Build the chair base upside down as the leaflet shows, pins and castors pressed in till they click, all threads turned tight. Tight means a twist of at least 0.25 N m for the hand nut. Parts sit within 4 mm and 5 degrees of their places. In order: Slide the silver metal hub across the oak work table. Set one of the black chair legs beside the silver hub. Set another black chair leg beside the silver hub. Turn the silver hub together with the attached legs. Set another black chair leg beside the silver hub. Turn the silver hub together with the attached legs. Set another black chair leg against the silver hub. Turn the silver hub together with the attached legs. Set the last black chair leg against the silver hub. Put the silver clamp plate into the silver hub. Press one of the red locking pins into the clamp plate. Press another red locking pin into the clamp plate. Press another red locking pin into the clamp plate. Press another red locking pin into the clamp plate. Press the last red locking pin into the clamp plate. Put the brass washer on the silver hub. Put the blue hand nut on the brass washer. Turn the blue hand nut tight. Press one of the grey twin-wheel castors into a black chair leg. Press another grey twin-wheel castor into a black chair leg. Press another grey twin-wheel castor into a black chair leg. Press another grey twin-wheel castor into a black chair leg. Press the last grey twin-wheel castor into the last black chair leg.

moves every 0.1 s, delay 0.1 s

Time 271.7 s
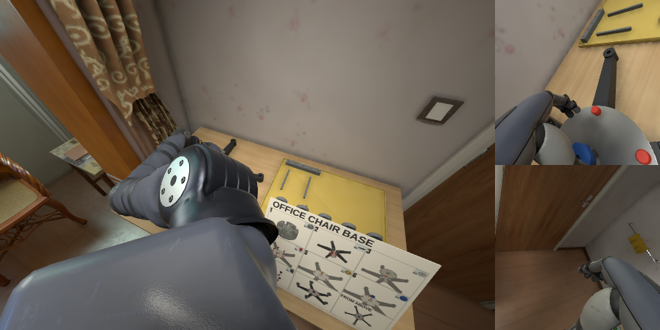C548 R621559191500600500595500531096t515488623i521606624m504606625r487607622l472604602e549505119 L459663403500600500415500447085t516506623i523406626m507406626r490460566l479461559e426600316 E572548

L493500516500490500500t496498500
L496500516500489500500t500496501
L499499517501489500500t500495502
L503500517501490500500t501493502
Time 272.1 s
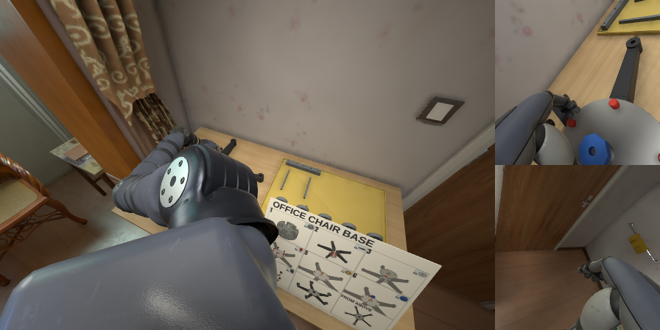C548 R621559191500600500595500531096t515488623i521606624m504606625r487607622l472604602e549505119 L456663410500600500425500434086t513507623i523406626m507406626r490460566l479461559e427601319 E572548

L507500515500490500500t501492502
L510500512500490500500t502490502
L512500509500489500500t505490502
L513500504500489500500t507491501
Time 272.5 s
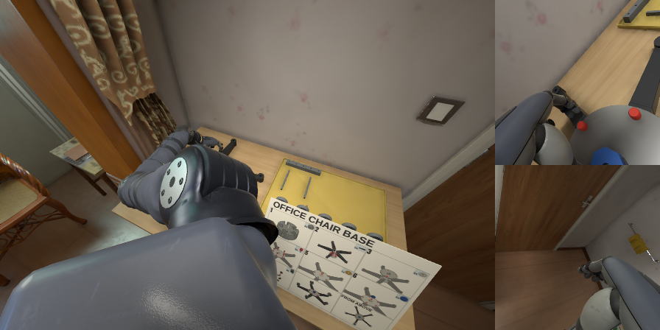C548 R621559191500600500595500531096t515488623i521606624m504606625r487607622l472604602e549505119 L458663414500600500434500425082t509503624i523406626m507406626r490460566l479461559e429601321 E572548

L513500499500489500500t509494501
L511501494500489500500t509499500
L508501491500489500500t508503500
L504501489500489500500t506506499
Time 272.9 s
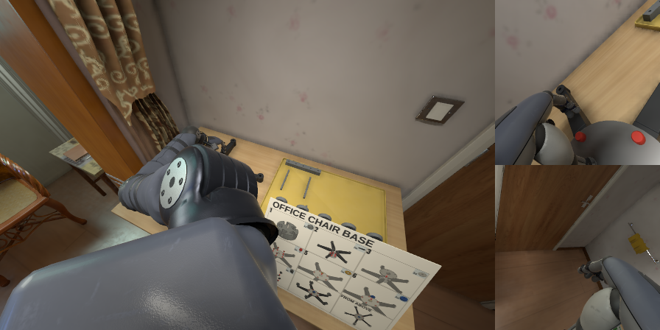C548 R621559191500600500595500531096t515488623i521606624m504606625r487607622l472604602e549505119 L463663414500600500446500416072t516492625i523406626m507406626r490460566l479461559e429602320 E572548

L500500488500489500500t500506500
L496500488500489500500t498506500
L492501488500489500500t496507500
L489501490500490500500t495505499
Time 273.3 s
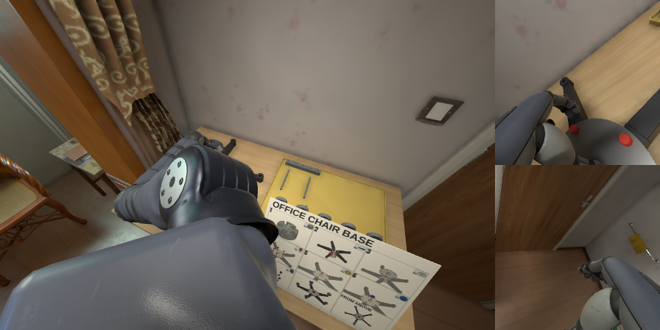C548 R621559191500600500595500531096t515488623i521606624m504606625r487607622l472604602e549505119 L462663410500600500461500408078t519499625i523406626m507406626r490460566l479461559e428604314 E572548

L486500491500490500500
L483500495500490500500t494503499
L481500498500490500500t493502499
L481500502500490501500
